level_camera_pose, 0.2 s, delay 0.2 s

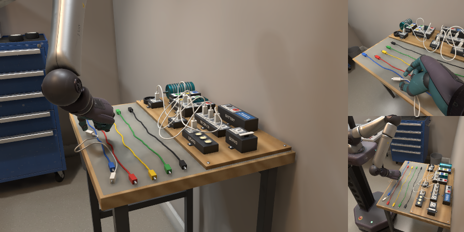R -233 326 833, -38 79 48, 78 1 62, 9, tips 15 30 124, 15 64 125, 6 44 74, -10 40 66, -22 39 59. Base. Camera 1190, -1 34 94, 100 2 0
R442581458462579548578501562009t500500500i500500500m500500500r500500500l500500500 B500500500

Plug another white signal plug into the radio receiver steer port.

R442582459461578548577499564009l501500499
